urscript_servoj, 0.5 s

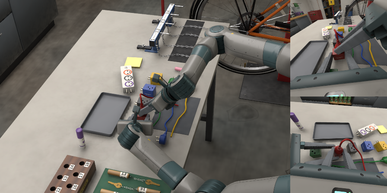R joints 77 45 -84 119 -144 97 -86, 681 -284 62, 63 -29 -72, -41 -91 1, 35. L joints 50 -12 -29 61 -113 72 -55, 691 -266 36, 1 -88 -47, -100 -1 0, 49. Torso joints 653. Camera 458 959 1189, 13 -76 -64, -99 -12 -6
servoj([1.3440, 0.7910, -1.4708, 2.0842, -2.5079, 1.6877, -1.4975]) # right
rq_move(186) # right
servoj([0.8739, -0.2055, -0.5114, 1.0730, -1.9807, 1.2587, -0.9572]) # left
rq_move(157) # left
set_torso([0.653])

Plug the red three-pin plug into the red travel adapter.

servoj([1.3479, 0.7948, -1.4682, 2.0915, -2.5062, 1.6846, -1.5033]) # right
rq_move(205) # right
servoj([0.8741, -0.2041, -0.5131, 1.0722, -1.9842, 1.2581, -0.9599]) # left
rq_move(177) # left
